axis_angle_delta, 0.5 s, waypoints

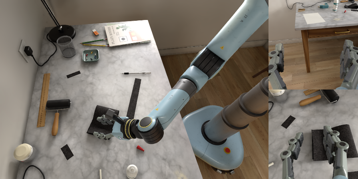R 604 -524 113, 27 -77 -57, -94 -33 0, 42. L 430 338 147, 58 -79 -20, -81 -58 -4, 104. Camera 721 -303 735, -46 -29 -84, -58 81 4

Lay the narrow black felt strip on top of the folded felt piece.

right position: -8.4 8.1 -4.0; rotation: -0.25 0.54 0.80 15.7
left position: 0.0 0.0 0.0
